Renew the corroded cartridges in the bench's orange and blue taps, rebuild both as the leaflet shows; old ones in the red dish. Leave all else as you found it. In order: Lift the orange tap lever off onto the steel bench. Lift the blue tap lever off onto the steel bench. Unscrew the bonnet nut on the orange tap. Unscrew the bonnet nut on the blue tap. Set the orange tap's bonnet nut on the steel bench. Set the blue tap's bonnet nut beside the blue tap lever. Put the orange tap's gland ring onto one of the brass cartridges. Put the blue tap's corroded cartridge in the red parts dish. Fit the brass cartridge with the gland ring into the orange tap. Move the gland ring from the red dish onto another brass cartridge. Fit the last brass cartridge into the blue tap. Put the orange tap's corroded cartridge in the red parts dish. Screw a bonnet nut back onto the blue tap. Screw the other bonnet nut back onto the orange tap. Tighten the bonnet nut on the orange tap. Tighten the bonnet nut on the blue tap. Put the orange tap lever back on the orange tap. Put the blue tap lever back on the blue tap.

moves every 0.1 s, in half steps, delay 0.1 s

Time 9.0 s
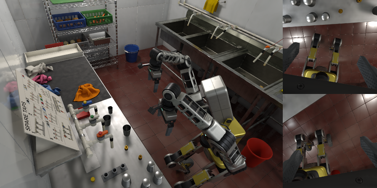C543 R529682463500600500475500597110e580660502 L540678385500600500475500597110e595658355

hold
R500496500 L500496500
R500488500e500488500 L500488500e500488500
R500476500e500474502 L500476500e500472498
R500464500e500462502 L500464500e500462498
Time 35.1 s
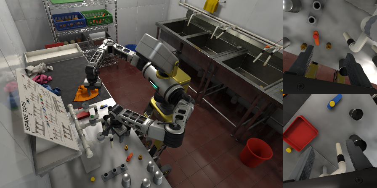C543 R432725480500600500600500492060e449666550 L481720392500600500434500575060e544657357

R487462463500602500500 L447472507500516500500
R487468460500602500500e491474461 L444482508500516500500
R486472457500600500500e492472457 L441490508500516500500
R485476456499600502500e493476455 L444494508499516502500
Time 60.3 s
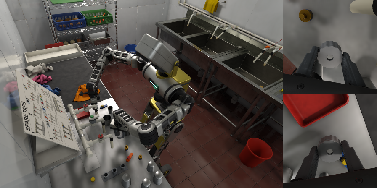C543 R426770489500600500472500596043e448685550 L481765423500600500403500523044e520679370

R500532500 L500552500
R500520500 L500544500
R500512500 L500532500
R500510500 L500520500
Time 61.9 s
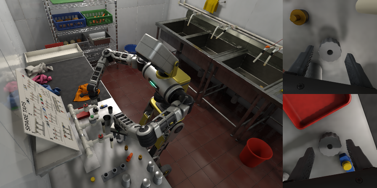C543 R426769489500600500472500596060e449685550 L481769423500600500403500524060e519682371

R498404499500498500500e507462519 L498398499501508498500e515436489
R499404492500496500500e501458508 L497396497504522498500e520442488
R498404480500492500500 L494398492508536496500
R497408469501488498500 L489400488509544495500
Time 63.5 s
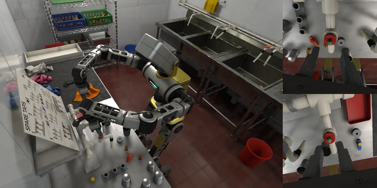C543 R423712453500600500448500585026e443663521 L458712395521598507472499596040e517663376

hold
hold
R500512500 L498514499499500502500
R502526501 L497528497
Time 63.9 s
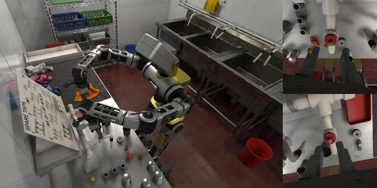C543 R423712452500600500448500585026e443663521 L458713395520598506472500596040e517663376

R502538501 L498542499
R500542500 L498546499
R500536500 L500538500
R500522500 L500524500
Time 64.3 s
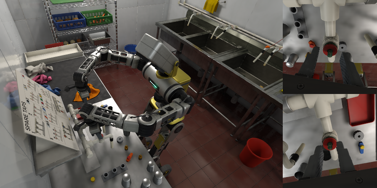C543 R423720453500600500448500585026e442666522 L458722395520598506472500596040e517667375

R500510500 L500512500
hold
hold
R500500500500500500474 L500500500500500500460
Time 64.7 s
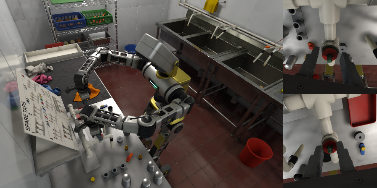C543 R423722453500600500448500585026e442667522 L458724395520598506472500596040e517668374

hold
hold
hold
hold
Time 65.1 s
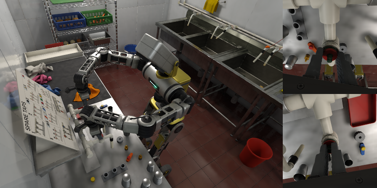C543 R423722453500600500448500585007e442667522 L458724395520598506472500596026e517668374

hold
R500490500 L500488500
R499478502 L501476498
R499464502 L506464500
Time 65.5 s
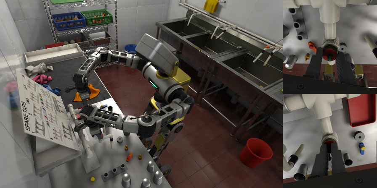C543 R423720453500600500448500585007e442666522 L458721395520598506472500596026e517667374

R497458503500504500500 L518460500e516472490
R486462520500516500500 L548474496
R474478541500526500500 L577494492
R462508557500534500500 L591520491
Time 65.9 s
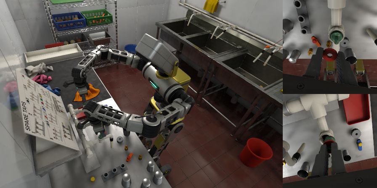C543 R420713456500600500455500589007e443664523 L465716394519598505472500596026e522663371

R456536565500540500500 L596544492
R455558566500542500500e504520545 L594560490
R457568563500542500500 L593566489
R460572560500542500500 L591566491
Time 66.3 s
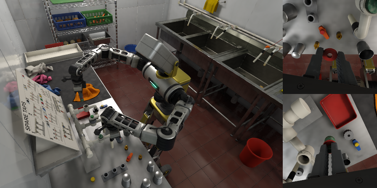C543 R411722470500600500483500599007e443667533 L486726392519598506472500596026e538666358

R461576559500540500500 L590566492e568520471
R467582548500540500500 L587566492e566520477
R475590536502538501500 L583568491
R486594520502526501500 L570576491
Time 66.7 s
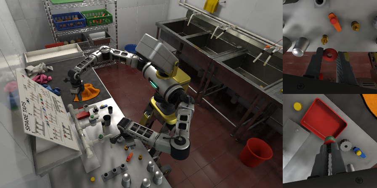C543 R403742482501600500518500598007e444676540 L507743390520598506472500596026e557673350

R495590509500512500500 L552578494
R497570503499504502500 L528564498
R500544500 L511546499
R501520498 L501524498
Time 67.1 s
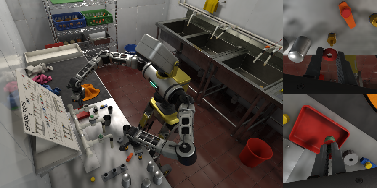C543 R402758483500600500524500597007e444682538 L515757389520598506472500596026e562679349

hold
L500500500
R500498500
R500500500 L502502501
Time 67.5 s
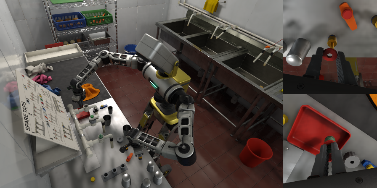C543 R402759483500600500524500597007e444683538 L515758389520598506472500596026e562680349

R500504500 L506514505
R501512498 L512528510
R500524497 L512536510
R500532497 L509538508
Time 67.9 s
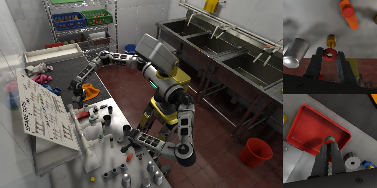C543 R402762483500600500524500597007e444684537 L517763390520598506472500596026e561682349

R500530497 L505532504
R500524500 L502522501
R500516500 L500518500
R500512500 L500518500
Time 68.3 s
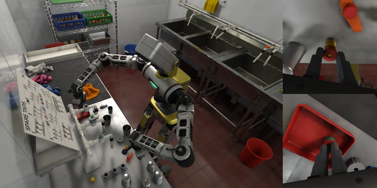C543 R402767483500600500523500597007e444686536 L517768391520598506472500596026e560685350

R500510500 L500516500
R500508500 L500514500
hold
L500502500
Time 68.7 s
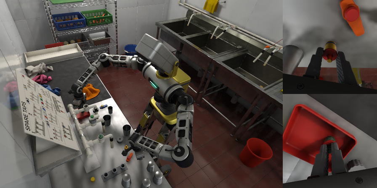C543 R402769483500600500523500597007e444687536 L518772391520598506472500596026e560686350

hold
hold
R500500500501500498532 L500500500500500500510
L500500500500500500508
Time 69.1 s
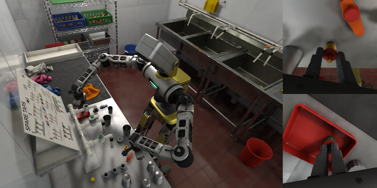C543 R402769483500600500524500597008e444687536 L518772391520598506472500596027e560686350

hold
hold
R500502500 L500498500
R500506500 L500494500
